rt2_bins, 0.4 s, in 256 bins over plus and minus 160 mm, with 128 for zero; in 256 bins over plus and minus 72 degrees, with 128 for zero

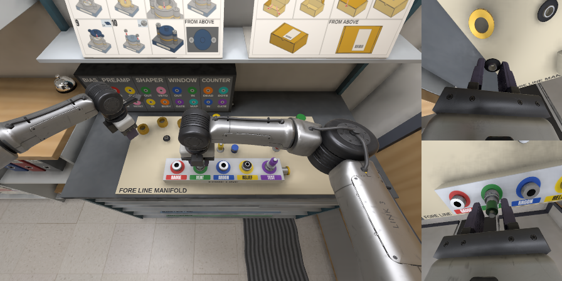R 457 37 108, 0 0 -100, 0 -100 0, 35. L 579 305 86, 0 0 -100, -67 -74 -1, 29. Base. Head 0 59. Camera 228 0 603, 52 0 -85, 0 -100 0

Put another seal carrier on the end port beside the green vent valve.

0 156 104 148 128 128 128 159 87 70 141 128 128 161 255 128 128 128 128 128
